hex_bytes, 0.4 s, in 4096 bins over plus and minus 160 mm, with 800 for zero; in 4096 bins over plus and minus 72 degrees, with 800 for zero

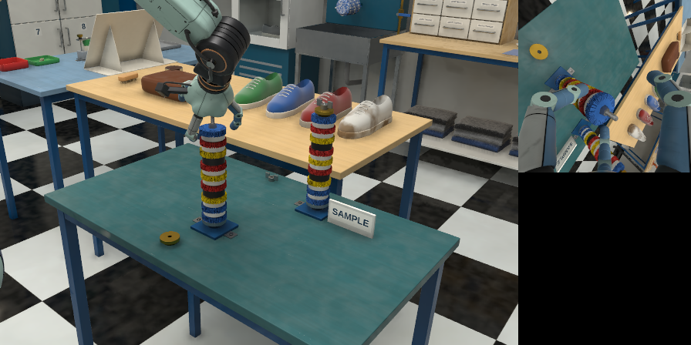R -113 353 1031, -22 75 62, 39 -51 77, 103, tips 0 -35 147, 65 38 147, -59 34 147. Base. Camera 612, 1 41 91, 100 -2 0

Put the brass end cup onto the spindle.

7266F15668C080276369680080080076E7AD80588B7B2801800800800
